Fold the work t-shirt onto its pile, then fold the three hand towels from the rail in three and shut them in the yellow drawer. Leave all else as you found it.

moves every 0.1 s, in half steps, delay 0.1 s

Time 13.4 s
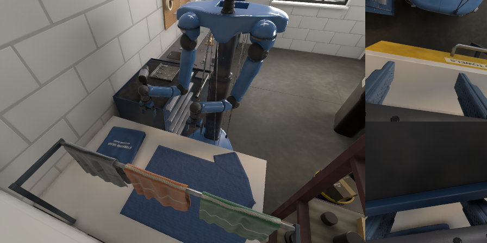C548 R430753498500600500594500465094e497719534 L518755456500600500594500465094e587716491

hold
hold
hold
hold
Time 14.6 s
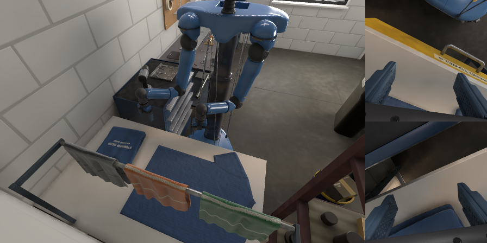C548 R428750485500600498579499438090e490717528 L527755449498600497600502499090e593718492

R498496466497528499500 L526500481498468504500
R500498467496528500500 L526500481498468504500
R503500467496530500500 L526500481498468504496
R508500467496532500500 L524498482496468505500
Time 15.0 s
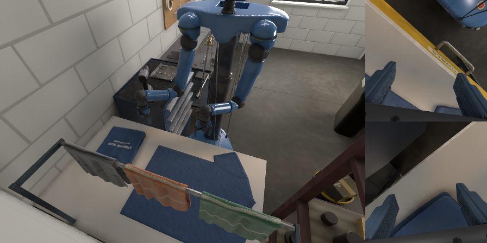C548 R427750478499600496565498424090e489716526 L532755446496600494598505521090e596718493

R509498466496532500497 L525498484496470505495
R512500466494532499500 L527500483498468504500
R514500465494532499500 L524500482498468504500
R516502466494532499500 L524500482498468504500
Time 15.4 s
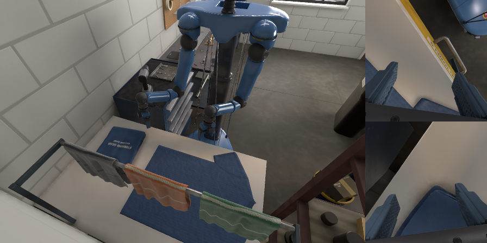C548 R430750470498600493544495410087e489716524 L537755442494599491589509544085e600719495

R516502466493534497500 L524498482497468507500
R519502467493534497500 L524498482497470507500
R521500466493534497497 L525500484499470506497
R522500467493534497500 L525500484499468506500
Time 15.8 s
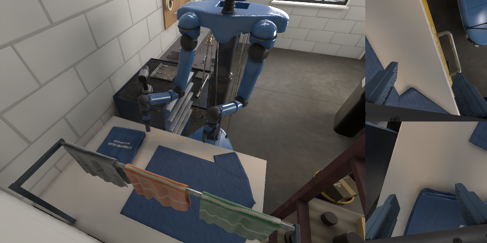C548 R434750463498599489520490402084e489716522 L543755438492599488576514563082e603719497

R522500467493534497500 L524498482497468507500
R525502468492534495500 L524500482497468507500
R525502468492534495500 L524500485500470507500
R523502469492534495500 L524498485498470508500
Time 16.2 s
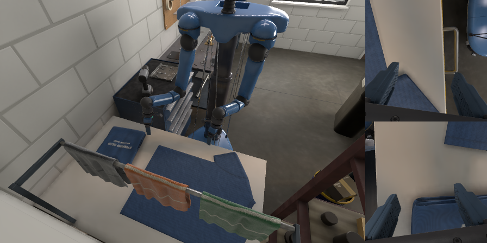C548 R439751455497599485493485401084e491716521 L548755434491598485557518580082e606719499

R522502472492534495497 L523498483498468508497
R522502472492532495500 L524500485500468507500
R522502472492532495500 L523502483498470508500
R521504473493534493500 L523502483498470508500
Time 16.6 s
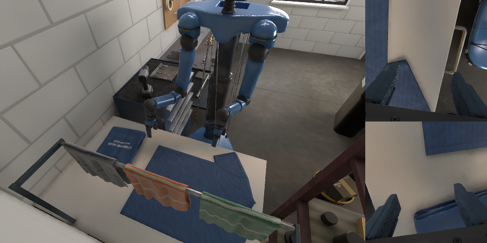C548 R444751448496598480465480409081e493716521 L554755430488597481533522592079e609720501

R518504477493532493500 L524502485499468510500
R517502478491532494500 L524504485499468510500
R518502479491532494497 L522504486499470510497
R517504478493532493500 L521504484499470510500
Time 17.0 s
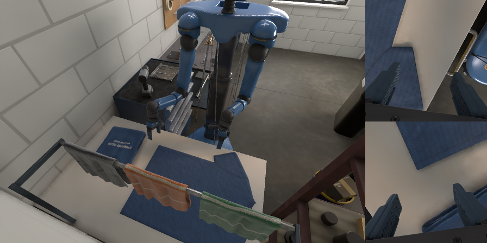C548 R448752443495597475442477422078e495716521 L559755427486596477508524597076e610720504

R515506479493530493500 L524506485499470510500
R513508480491530494500 L524508485499470510500
R514510482493530493500 L522508486499470510500
R514510482492532491500 L521508484500470512500
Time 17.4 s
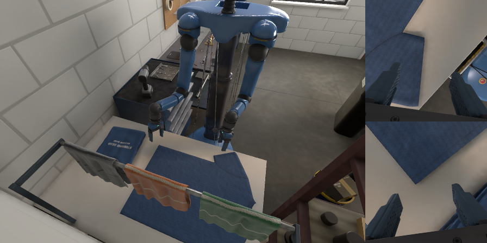C548 R451754439494596472426477437078e496716521 L563757424484595474486524596076e611719506

R514510482490532492497 L521510484500470512497
R515512483492530491500 L522510486500470512500
R514512482492530491496 L522510486500470512500
R514514482492530491500 L522510486500470512500
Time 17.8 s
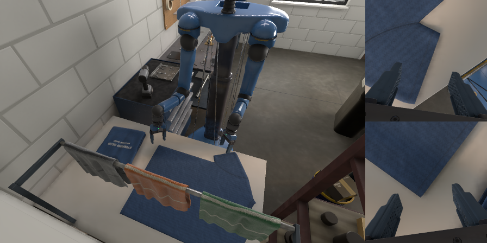C548 R455757434493594467410480461074e498717522 L569759420482594470459521589073e612719509

R515516483491528489500 L520510487500470512500
R514514484489528490500 L520512487500470514500
R512516485491530489500 L522512486500470514500
R513518487491530489500 L520512487501472513500
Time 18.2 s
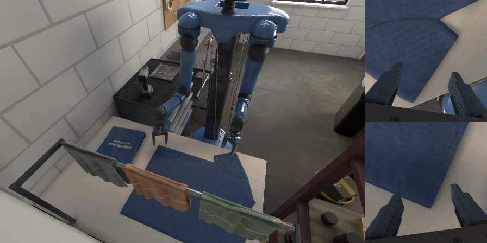C548 R457760431493592462403484480074e499717523 L573762417480592466441516579073e613719511

R515516486491528489497 L520512487501472513497
R513516487491528489500 L520512487500470514500
R511518488490528488496 L519514486501470516500
R511520488490528488500 L520514487502472515500
